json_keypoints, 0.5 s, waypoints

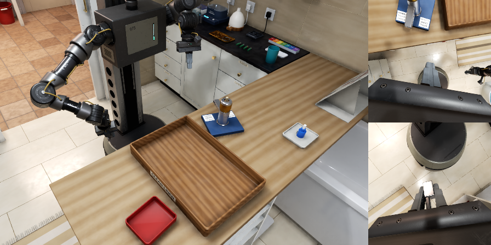R 238 -348 633, -23 30 -93, 47 87 16, 22. L 489 10 1066, 29 -15 -95, -46 -89 0, 0. Base. Camera 1269 -842 1728, -51 54 -67, 70 71 5
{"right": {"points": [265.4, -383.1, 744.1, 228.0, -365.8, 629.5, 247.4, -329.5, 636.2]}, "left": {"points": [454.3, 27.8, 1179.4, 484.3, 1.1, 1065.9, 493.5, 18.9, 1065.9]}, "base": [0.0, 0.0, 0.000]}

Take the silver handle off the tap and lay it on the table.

{"right": {"points": [328.5, -478.4, 873.7, 338.9, -475.9, 753.8, 346.0, -457.4, 756.5]}, "left": {"points": [454.5, 27.8, 1179.5, 484.3, 1.0, 1065.9, 493.5, 18.8, 1065.9]}}
